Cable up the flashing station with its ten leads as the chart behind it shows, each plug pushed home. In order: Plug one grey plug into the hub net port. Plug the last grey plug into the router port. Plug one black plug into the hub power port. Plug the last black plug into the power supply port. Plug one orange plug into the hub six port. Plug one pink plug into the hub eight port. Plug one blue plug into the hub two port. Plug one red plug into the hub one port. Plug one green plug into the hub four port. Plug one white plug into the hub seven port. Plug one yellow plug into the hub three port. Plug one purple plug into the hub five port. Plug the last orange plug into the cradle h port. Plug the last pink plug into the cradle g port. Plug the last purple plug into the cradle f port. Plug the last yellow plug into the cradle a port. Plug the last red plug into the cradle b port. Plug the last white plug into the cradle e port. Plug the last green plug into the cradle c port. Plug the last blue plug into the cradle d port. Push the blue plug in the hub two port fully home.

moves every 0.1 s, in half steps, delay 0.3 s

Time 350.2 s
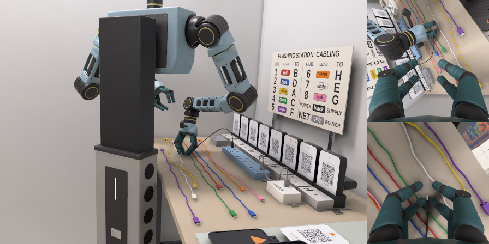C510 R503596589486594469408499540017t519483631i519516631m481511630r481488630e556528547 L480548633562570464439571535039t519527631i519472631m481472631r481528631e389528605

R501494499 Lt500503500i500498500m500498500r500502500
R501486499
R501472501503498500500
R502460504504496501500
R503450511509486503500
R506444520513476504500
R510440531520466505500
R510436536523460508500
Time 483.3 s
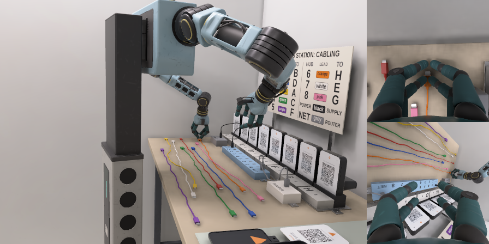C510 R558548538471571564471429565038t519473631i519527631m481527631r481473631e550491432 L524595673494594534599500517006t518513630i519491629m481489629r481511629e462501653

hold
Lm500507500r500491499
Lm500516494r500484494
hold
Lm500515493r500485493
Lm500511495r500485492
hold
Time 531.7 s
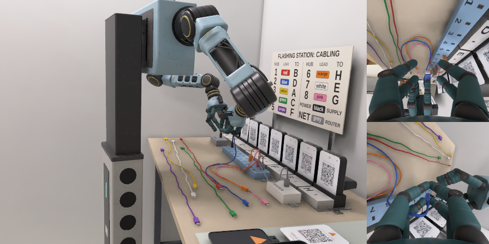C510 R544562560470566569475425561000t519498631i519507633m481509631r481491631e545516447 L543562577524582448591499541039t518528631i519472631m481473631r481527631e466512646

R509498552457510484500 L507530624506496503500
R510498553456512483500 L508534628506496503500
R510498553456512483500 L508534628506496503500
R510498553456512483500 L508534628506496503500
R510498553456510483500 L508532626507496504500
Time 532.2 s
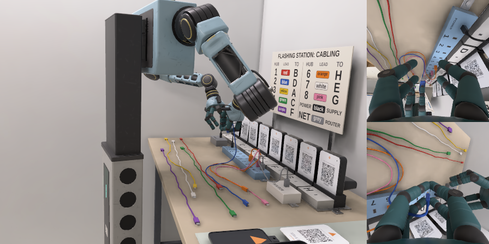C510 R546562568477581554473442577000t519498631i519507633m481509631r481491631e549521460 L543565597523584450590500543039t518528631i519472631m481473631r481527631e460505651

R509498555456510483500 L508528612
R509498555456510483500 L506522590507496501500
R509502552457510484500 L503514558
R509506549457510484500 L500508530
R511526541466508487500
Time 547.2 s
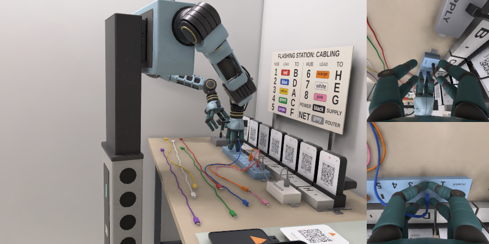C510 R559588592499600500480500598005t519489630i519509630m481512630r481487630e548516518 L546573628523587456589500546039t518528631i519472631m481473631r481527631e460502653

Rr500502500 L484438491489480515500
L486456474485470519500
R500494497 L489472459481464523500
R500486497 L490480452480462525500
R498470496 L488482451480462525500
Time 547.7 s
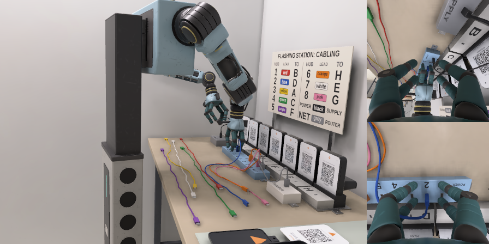C510 R559588592498600500480500598038t519473631i519527631m481528631r481471631e548516518 L544563630522586455587504550039t518528631i519472631m481473631r481527631e457497655

R496454496 L490482449480460525500
R493432496 L488484451481460526500
R489414495 L490484449480460528500
R481398491 L488484451478462526500
R477392484499496501500 L488484451480462525500
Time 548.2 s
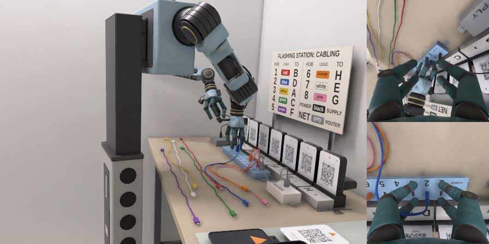C510 R559585592498600500480499598039t519473631i519528631m481528631r481473631e549516517 L541558621521584449569525569039t518528631i519472631m481473631r481527631e455495655

R475406465497488503500e530490476 L488484451480460525500
R476430444497476503500 L488484451481460526500
R478460422494466503500 L488482451481460526500
R480482404494458503500 L490482449480462525500
R480496396493454504500 L490482449480462525500
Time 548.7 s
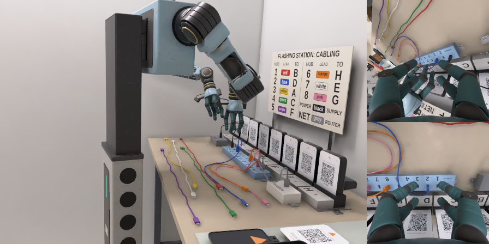C510 R556566591498600501478499598039t519473631i519528631m481528631r481473631e554515513 L539555612521580444541545579039t518528631i519472631m481473631r481527631e454495655

R481500392493450504500 L490484449480460525500
R481502392493450504500 L488484451480460525500
R481502392493450504500 L488484451480460525500
R481502392493450504500 L488482451480462525500
R481502392493450504500 L488484451480462525500
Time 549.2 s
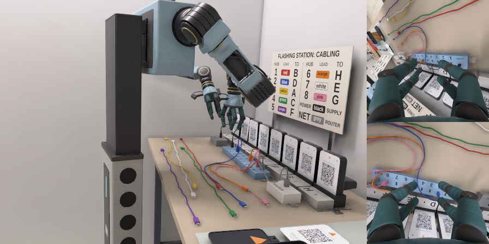C510 R552561573497600498453501588039t519473631i519528631m481528631r481473631e559516499 L538552602523576439509561579039t518528631i519472631m481473631r481527631e452495655

R481502392493450504500 L490486458484468520500
R481502392493450504500 L492490468488476516500
R479502393493450504500 L494494480493486510500
R479502393493450504500
R479504393493450504500 L498498496
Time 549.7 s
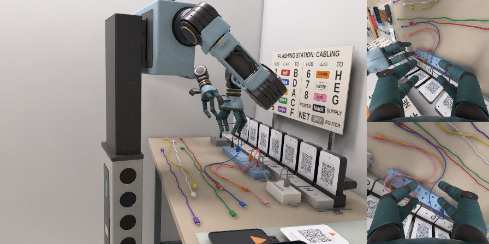C510 R548561552497600493426502567039t519473631i519528631m481528631r481473631e562515481 L536549593528572436478570568039t518528631i519472631m481473631r481527631e450494655

R481506392493450504500
R478510392494450503500
R477514390494450503500
R472518392494450503500
R472522392493450504500
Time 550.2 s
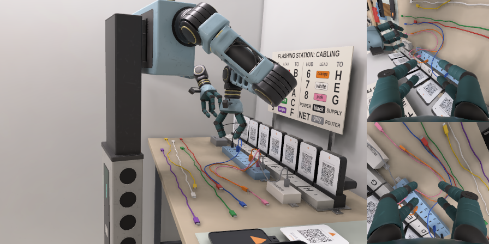C510 R544561531498599489407502538039t519473631i519528631m481528631r481473631e562510463 L535548591528571436471570565039t518528631i519472631m481473631r481527631e450494655

R474532396493452504500
R479530420494464503500
R487522452497478503500
hold
hold
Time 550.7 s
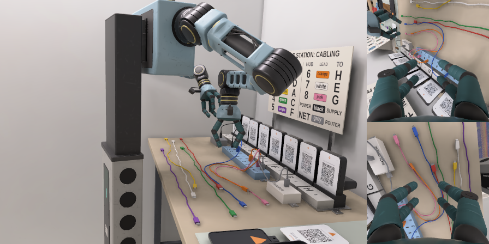C510 R539565510500599485400501504039t519473631i519528631m481528631r481473631e557501444 L535548591528571435471570565039t518528631i519472631m481473631r481527631e450494655

hold
hold
hold
hold
hold
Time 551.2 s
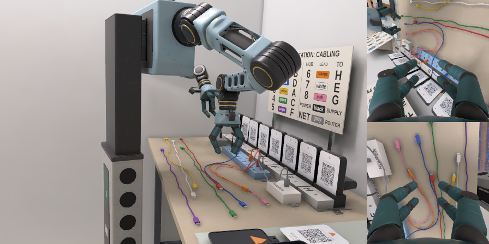C510 R538568504500599484400499494039t519473631i519528631m481528631r481473631e555498440 L535548591528571436471570565039t518528631i519472631m481473631r481527631e450494655

L497500500
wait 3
R496510496500498500500
R494522489499494499500
R489542479499490499500
R488556472499486499500
R485568467499482499500
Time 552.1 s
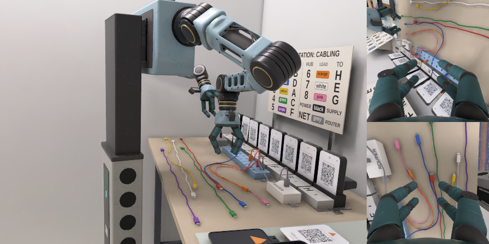C510 R538569504500599484400499494039t519473631i519528631m481528631r481473631e555498440 L535548591528571436471570565039t518528631i519472631m481473631r481527631e450494655

R485570467499482499500
R486560471500484500500
R488544478500488500500
R492526485
hold
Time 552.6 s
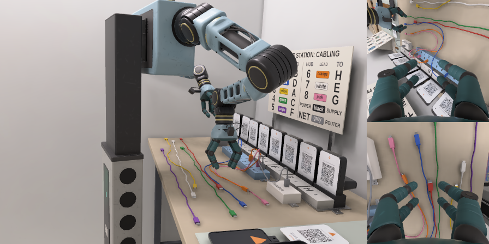C510 R536581498503598482401500484039t519473631i519528631m481528631r481473631e552500439 L535548591528571436471570565039t518528631i519472631m481473631r481527631e450494655

hold
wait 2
R499506499500498500500t500511500i500488500m500488500r500511500
R498512496500496500500
R500522492500494500500t500503499i500495499m500496499r500504499
R501530487501494499500t500512495i500482493m500482493r500518493
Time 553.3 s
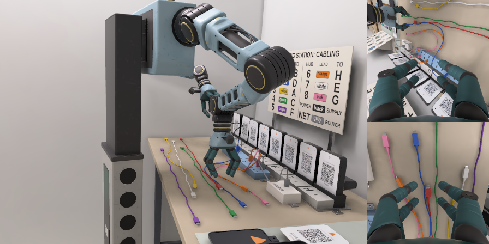C510 R535585496503598483402500480039t519473631i519528631m481528631r481473631e551500438 L535548591528571436471570565039t518528631i519472631m481473631r481527631e450494655

R502536486501494499500t500505499i500494499m500494499r500505499
R502536489501494499500t500514496i500482493m500482493r500517494
R501532493t500517492i500476487m500476487r500523488
R500526494t500495502i500507503m500506503r500494503
R499520499
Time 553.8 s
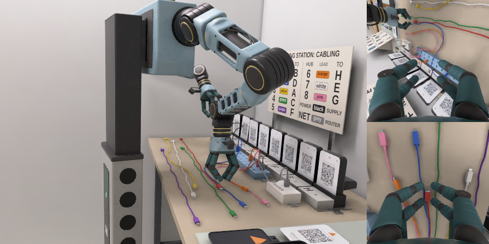C510 R535590494504598483403500476007t519488629i519510628m481511628r481489628e550501438 L535548591528571436471570565039t518528631i519472631m481473631r481527631e450494655

R499516499m500511505
Rm500506502r500495502
hold
hold
hold
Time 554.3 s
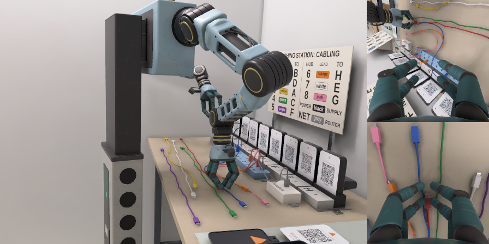C510 R535595494505598483403500474012t519485631i519513630m481513630r481486630e550503439 L535548591528571436471570565039t518528631i519472631m481473631r481527631e450494655

Rm500484493r500516493
hold
Rm500485493r500515493
Rm500485492r500515492
hold
hold
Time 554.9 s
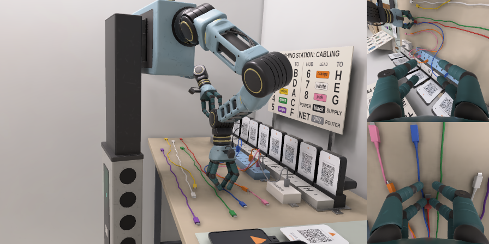C510 R535596494505598483403500474015t519484631i519516631m481508628r481492628e550503439 L535548591528571436471570565039t518528631i519472631m481473631r481527631e450494655

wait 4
R499494499 Lt500502500i500498499m500497500r500503500
R499486499 Li500498499
R500476503 Lt500502500i500498500
R500468511501498501500
R505464532507498504500
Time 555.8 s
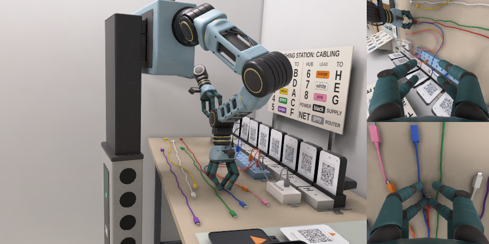C510 R535596493505598483403500474015t519484631i519516631m481508628r481492628e550503439 L535548591528571436471570565041t518528631i519472631m481472631r481528631e450494655

R512464555514496505500
R518464577519496506500
R522466594523496508500
R523466604526496510500
R525464608529494510500
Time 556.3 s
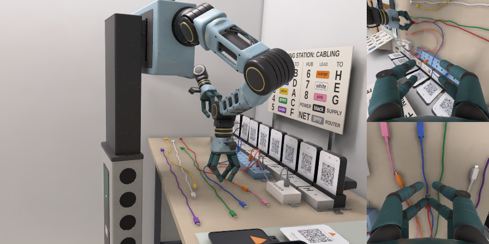C510 R537589499503599488404500473015t519484631i519516631m481508628r481492628e551502439 L535548591528571436471570565043t518530631i519470631m481470631r481530631e450494655

R525460608533494512500
R525454608537492513500e525494526
R526452607542492514500e523490522
R525450608544492514500 L498500496
R526448607546492515500 L502500483
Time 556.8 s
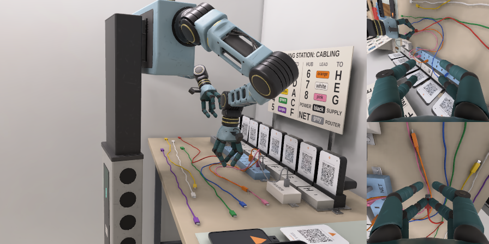C510 R542582520496600506405498470015t519484631i519516631m481508628r481492628e556504445 L535548591528571436471570565044t518530631i519470631m481470631r481530631e450494655

R526448607546490515500 L506502464
R526448607544490517500 L515504440499500499500
R525452602543492516500 L522506424
R523458587537494513500 L526510428
R516468565530496509500 L526516443
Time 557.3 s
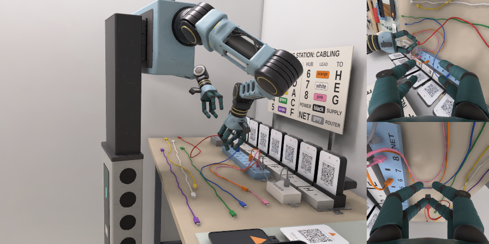C510 R547572543485593534407498463015t519484631i519516631m481508628r481492628e560502449 L536548588528571435471570565044t518530631i519470631m481470631r481530631e451495655

R510480539 L520516464
L515514478
R500496506504500501500
hold
hold
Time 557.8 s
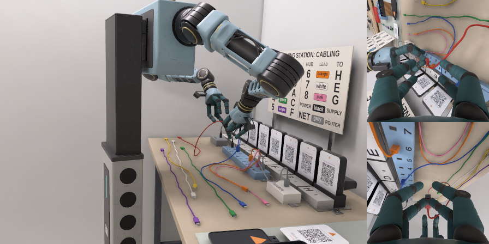C510 R550565558477583551409500459015t519484631i519516631m481508628r481492628e563504455 L541551576528570435471571564044t518530631i519470631m481470631r481530631e459505651

hold
L501506493500500497500t500495500i500505500m500505500r500496500
L504514487
L509526478496500496500t500495500i500505500r500496500
L513534471496500496500t500495500i500505500m500504500r500496500
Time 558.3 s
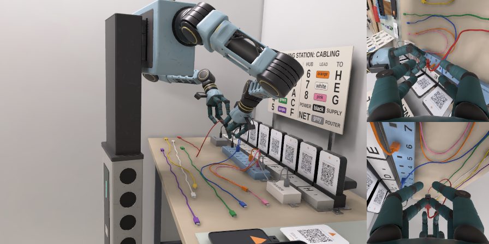C510 R551565558476582552409500459015t519484631i519516631m481508628r481492628e563504455 L541552575529570435471571564044t518530631i519470631m481470631r481530631e460507650

L512538467494500495500t500495500i500505500m500504500r500496500
L507536466496500496500t500495500i500505500m500504500r500496500e514522483
L498526470t500495500i500505500m500504500r500496500
L492518476499498499500t500495500i500505500m500504500r500496500
L488510481t500495500i500505500m500504500r500496500
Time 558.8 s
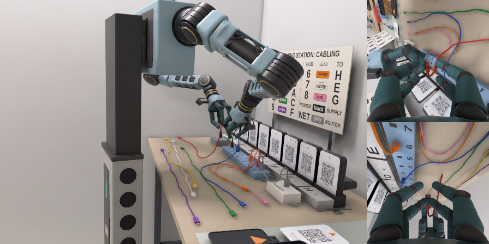C510 R551565558476582552409500459015t519484631i519516631m481508628r481492628e563504455 L544558571530568433473573562028t518522631i519477631m481477631r481524631e461511647

L488508486t500495500i500505500m500504500r500496500
Lt500495500i500505500m500504500r500496500
L496502496t500495500i500505500m500504500r500496500
Lt500495500i500505500m500504500r500496500
Lt500495500i500505500m500498500r500496500
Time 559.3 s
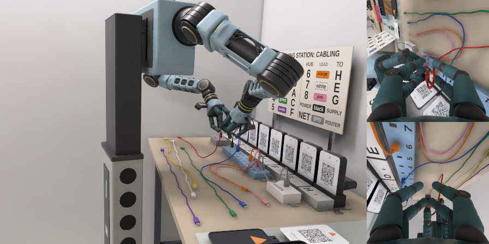C510 R551565558476582552409500459015t519484631i519516631m481508628r481492628e562504455 L543561567531567433473574561014t518515631i519484631m481482631r481518631e462513645

Lt500495500i500505500r500496500
Lt500495500i500505500r500501500
Lt500495500i500505500
Lt500495500i500505500
Lt500494499i500506499
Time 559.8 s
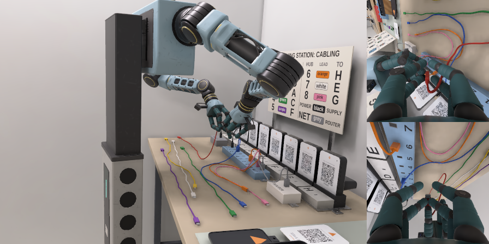C510 R551565558476582552409500459015t519484631i519516631m481508628r481492628e562504455 L542561566531567433473574561000t518507631i519491631m481483631r481513631e462513645

Lt500495499i500507499
Lt500494497i500509496m500506499r500494499
Lt500486492i500523487m500519492r500481492
Lt500476485i500535475m500533483r500468482
Lt500471479i500542465m500536475r500465475
Lm500534476
hold
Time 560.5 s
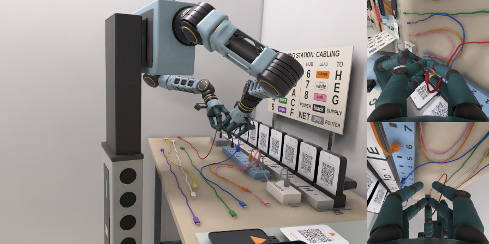C510 R551565558476582552409500459015t519484631i519516631m481508628r481492628e562504455 L542561566531567433473574561000t518504632i519493632m481488629r481510629e462513645

hold
Rm500492496r500508496 Lt501473481
Rm500501500r500501500
Rt500498500i500502500m500502500r500498500
Rt500495500i500505500m500504500r500495500 Lt500473481
Rt500489500i500511500m500513501r500486501
Ri500510500m500515502r500484502
Rm500514502r500487502
